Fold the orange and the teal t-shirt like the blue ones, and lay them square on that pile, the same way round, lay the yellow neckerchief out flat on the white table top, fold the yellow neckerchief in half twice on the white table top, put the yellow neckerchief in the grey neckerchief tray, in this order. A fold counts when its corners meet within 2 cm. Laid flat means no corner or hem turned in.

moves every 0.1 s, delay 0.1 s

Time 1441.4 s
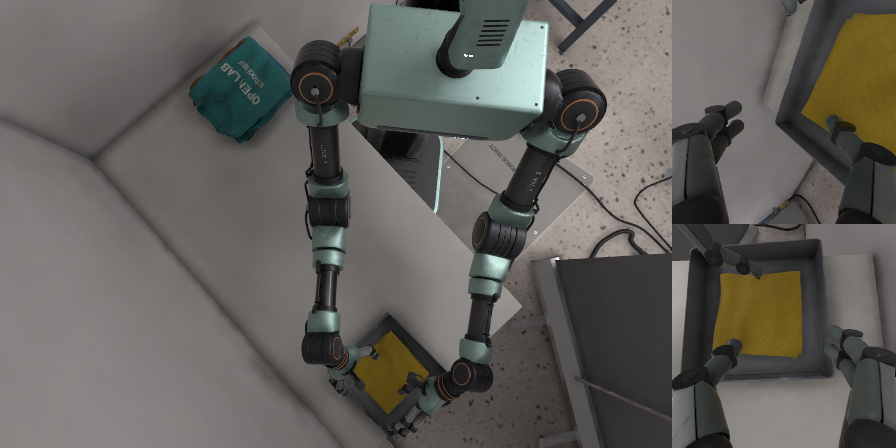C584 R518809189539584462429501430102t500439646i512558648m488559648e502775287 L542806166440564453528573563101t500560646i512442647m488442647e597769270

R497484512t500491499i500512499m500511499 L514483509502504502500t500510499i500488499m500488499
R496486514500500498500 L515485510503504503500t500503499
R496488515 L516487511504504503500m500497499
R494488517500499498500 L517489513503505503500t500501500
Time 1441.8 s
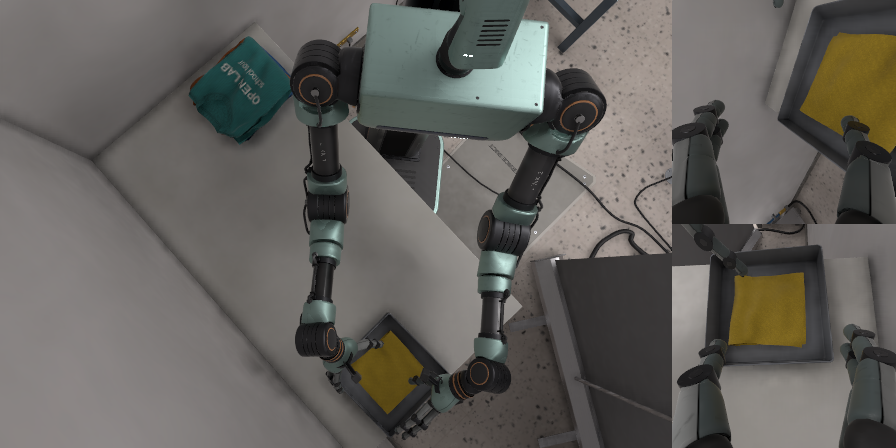C584 R516802195541583462428503430126t500426646i512573647m488573647e501778290 L548799171435563458528571564126t500575645i512427647m488427647e600772272

R494489518500498498500 L517491514503505502500
R493491519500498498500 L517493515503504502500
R494492519 L517492514503504502500
R494493520501499498500 L517494515504504502500
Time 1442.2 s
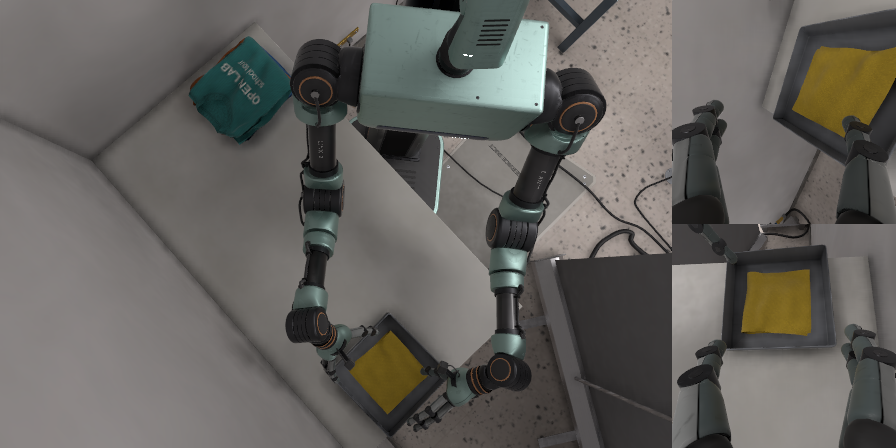C584 R513797203544581462430504429126t500425645i512574647m488574646e498781295 L554794178431563464530570565126t500575645i512426647m488426646e606775273

R494493520500499498500 L517494515503504502500
R493494521500499498500 L517495516503504502500
R493495521 L517496517503504502500
R493495521500498499500 L517496517503504502500
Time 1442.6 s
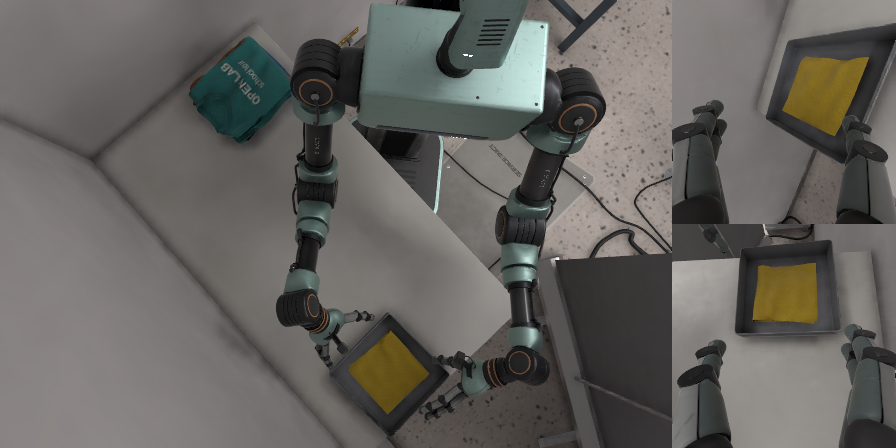C584 R510793212546580462431506428126t500425645i512574647m488574646e494785300 L561791185428563471532568566126t500575646i512426647m488426646e612778276

R494497521500498499500 L517498517503503502500
R494497520500499498500 L517498516502503502500
R494498521501499498500 L517499517502503501500
R493498522 L517499517502503501500
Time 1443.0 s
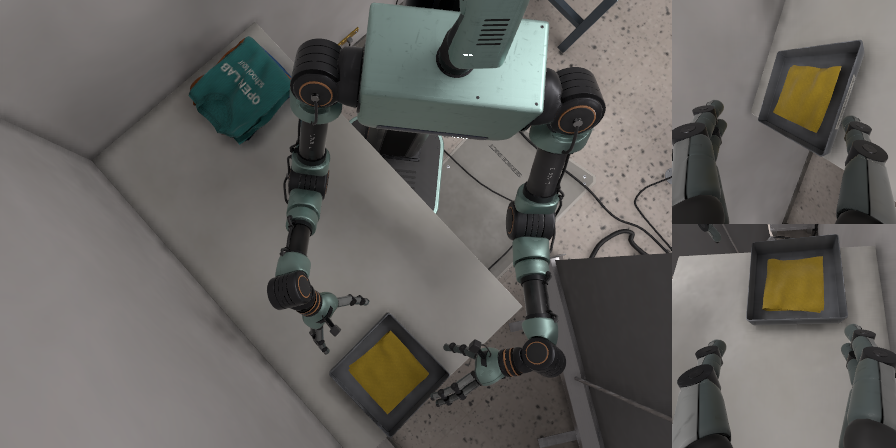C584 R507791221548579463432507427126t500425645i512574647m488574646e488788307 L568789193425562476533567567126t500575646i512426647m488426646e619780279

R492499522500499499500 L517500518503503502500
R493500521500499499500 L517500517503503502500
R494500518500499499500 L515501514502503501500
R496500514 L512501511501503501500
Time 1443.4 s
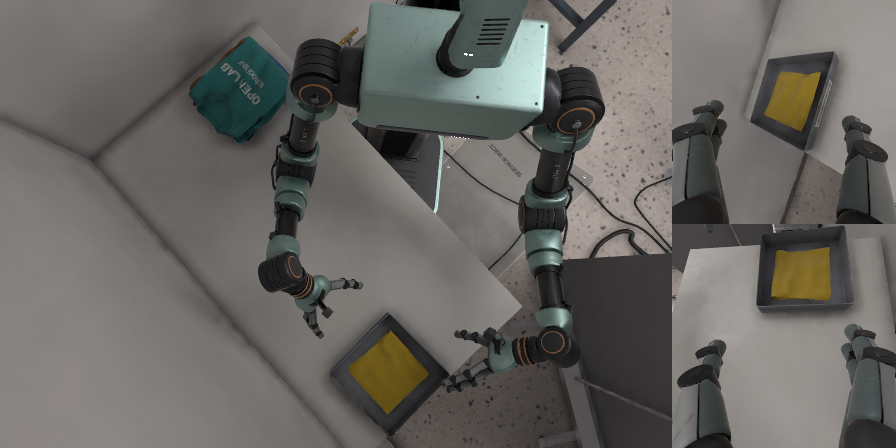C584 R503790231550579463433508426126t500425645i512574647m488574646e480790315 L574788201423561481535565568126t500575646i512426647m488426646e627782283

R498501509 L508502507501502501500
R500502505 L505501503
R500502501 L503502501
R501501499500500499500 L502502499
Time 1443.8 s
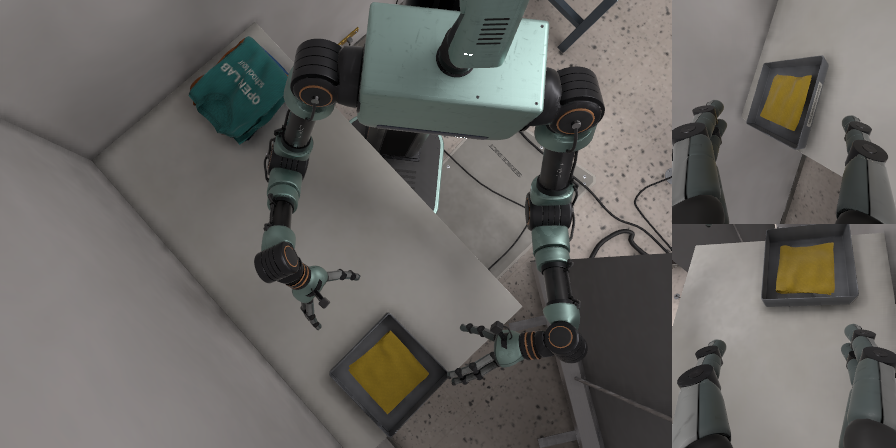C584 R502790235550578463433508426126t500425645i512574647m488574646e475790319 L577788204422561483536565567126t500575646i512426647m488426646e631783286

R501501498
hold
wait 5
L501501499
hold
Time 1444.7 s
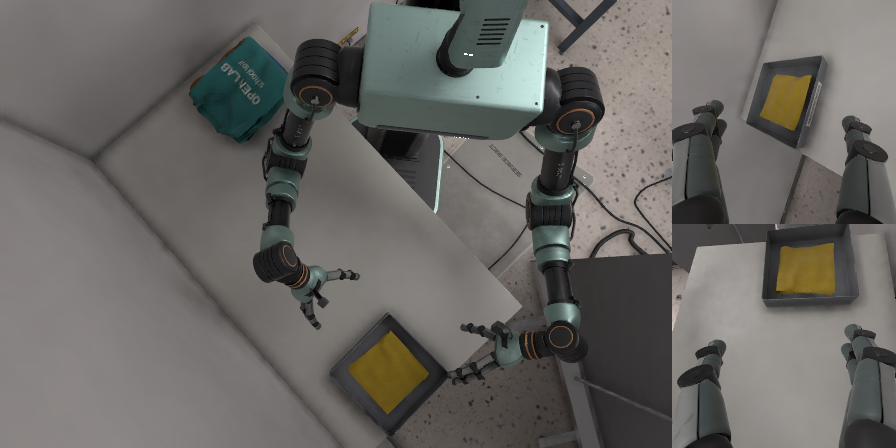C584 R502790235551578463433509426126t500425645i512574647m488574646e474790320 L577788204422561483536565567126t500575646i512426647m488426646e632783286

hold
hold
hold
hold
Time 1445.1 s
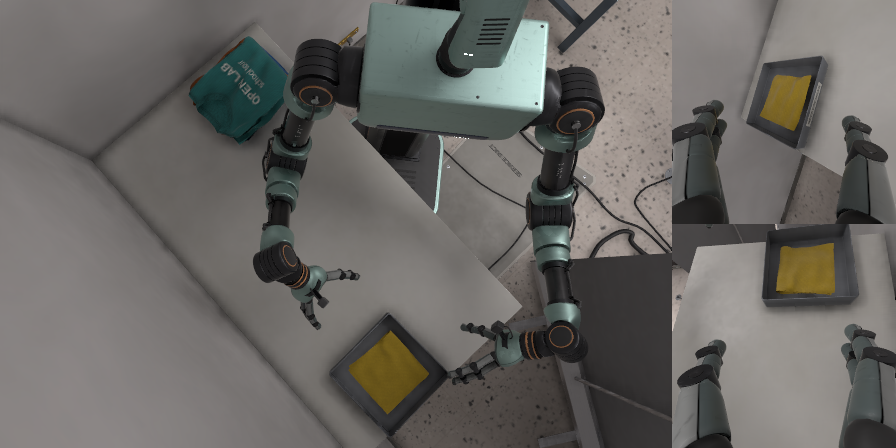C584 R502790235551578463433509426126t500425645i512574647m488574646e474790320 L577788204422561483536565567126t500575646i512426647m488426646e632783286

hold
hold
hold
hold
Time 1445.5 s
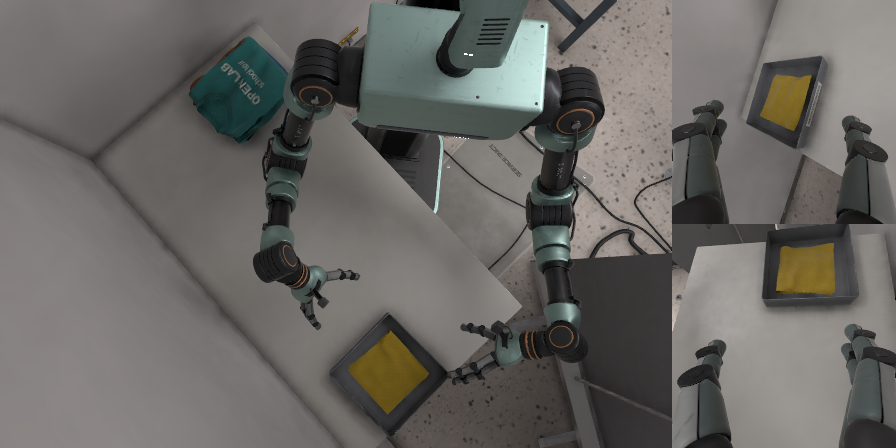C584 R502790235551578463433509426126t500425645i512574647m488574646e474790320 L577788204422561483536565568126t500575646i512426647m488426646e632783286

done
